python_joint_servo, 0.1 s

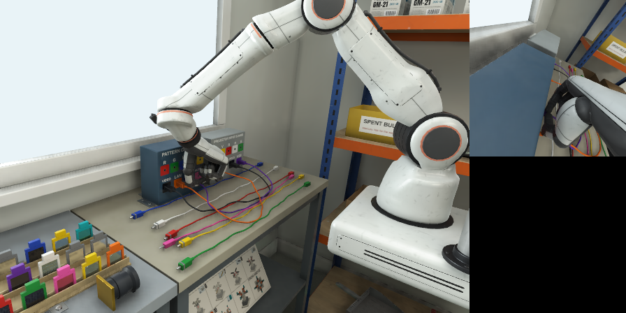R joints -27 39 94 -61 81 126, 624 122 42, 17 -2 -99, -13 -99 0, 0, tips 22 57 154, 27 77 157, 10 63 93, -15 60 83, -31 58 75. Torso joints 486. Base. Camera 6 783 427, 56 -77 -30, -79 -60 6
arm.servo_j([-0.467, 0.681, 1.638, -1.064, 1.412, 2.193])
arm.gripper.move(0.000)
arm.move_thumb(0.022, 0.057, 0.154)
arm.move_index(0.027, 0.077, 0.157)
arm.move_middle(0.010, 0.063, 0.093)
arm.move_ring(-0.015, 0.060, 0.083)
arm.move_little(-0.031, 0.058, 0.075)
torso.move(0.486)
base.move(0.000, 0.000, 0.000)

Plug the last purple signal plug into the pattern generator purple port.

arm.servo_j([-0.463, 0.704, 1.594, -1.064, 1.445, 2.178])
arm.move_thumb(0.026, 0.066, 0.150)
arm.move_index(0.029, 0.066, 0.151)
arm.move_middle(0.009, 0.063, 0.092)
arm.move_ring(-0.015, 0.060, 0.082)
arm.move_little(-0.030, 0.058, 0.075)
